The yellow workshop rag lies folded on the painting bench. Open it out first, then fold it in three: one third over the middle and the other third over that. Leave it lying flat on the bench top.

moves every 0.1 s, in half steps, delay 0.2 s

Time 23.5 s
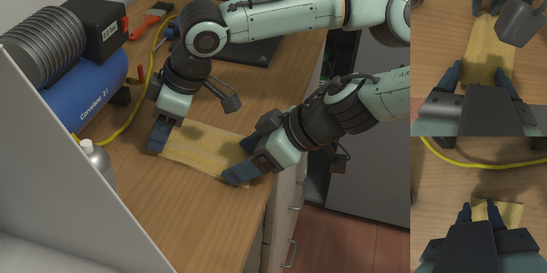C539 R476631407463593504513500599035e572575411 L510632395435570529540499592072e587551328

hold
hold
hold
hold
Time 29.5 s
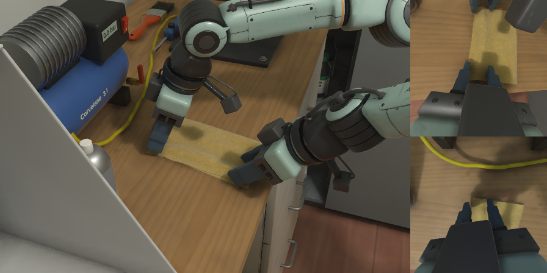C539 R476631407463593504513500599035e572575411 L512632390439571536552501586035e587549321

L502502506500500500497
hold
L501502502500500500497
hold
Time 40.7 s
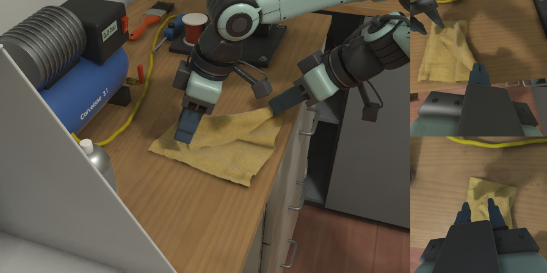C539 R488625407466594503509500600038e582564416 L529623421435570529555517581002e593552340

R512512504498478490500
R520520507496466484500
R523522508495462483500
R523526510497462482500
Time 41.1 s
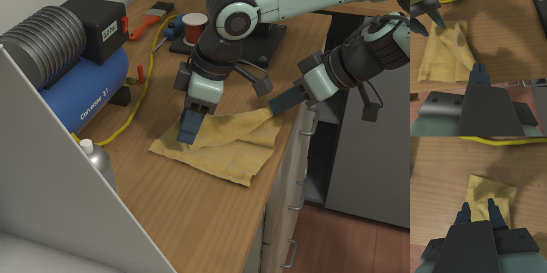C539 R489626407469595500502500600038e582565417 L529623421435570529555517581002e593552340

R520526507498466486500
R515530505498476490500
R507530501
R503524501
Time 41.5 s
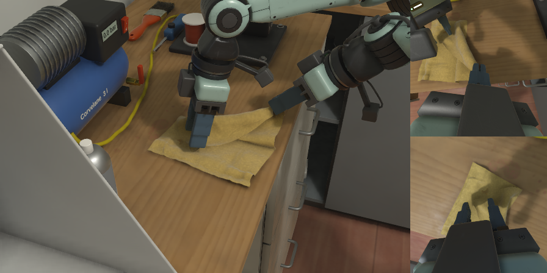C539 R493631409479597493481503598038e580568420 L529623421435570529555517581002e593552340

hold
hold
hold
R500502500
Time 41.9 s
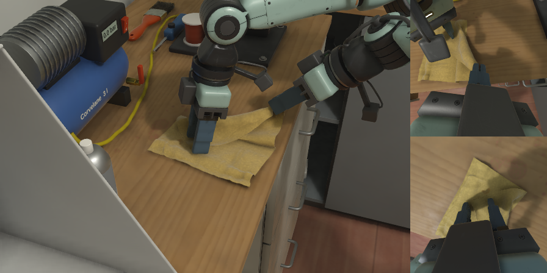C539 R494634409480598491478504597038e580570421 L529623421435570529555517581002e593552340

hold
hold
Re497508510
Re497516519
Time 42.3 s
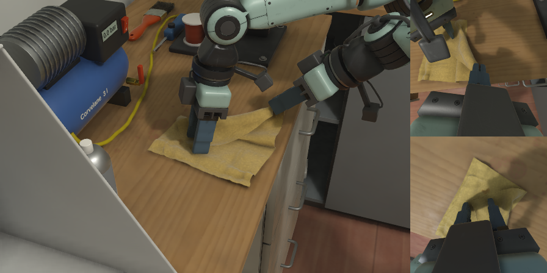C539 R494634409480598492478504597038e580570421 L529623421435570529555517581002e593552340

Re496518523
Re496520523
R499502503500500500497
R499502507
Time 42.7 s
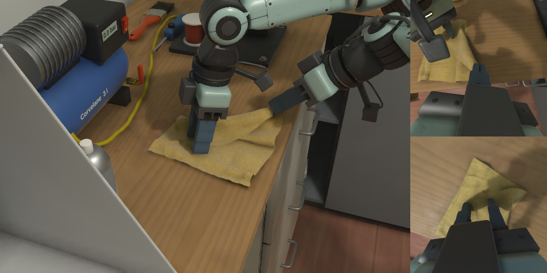C539 R494634409480598492478504597038e579571423 L529623421435570529555517581002e593552340

R496502512
R497502514499500498497
R496502512
R497502510500500500497
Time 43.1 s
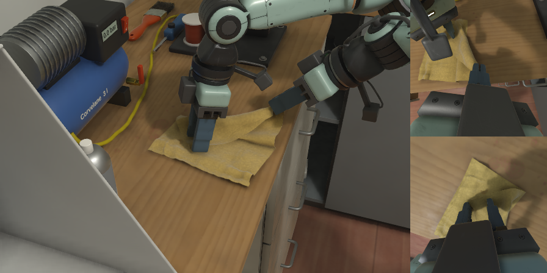C539 R494634410480598492478504597032e579573425 L529623421435570529555517581002e593552340

R497502508
R498502505500500500497
hold
R500500500500500500497
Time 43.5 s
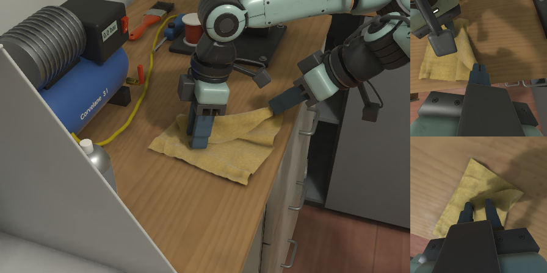C539 R493634412481598492478504597026e579574425 L529623421435570529555517581002e593552340

R498490501
R498474501500500500497
R493460505e495504498
R489458511500500500497e488512498
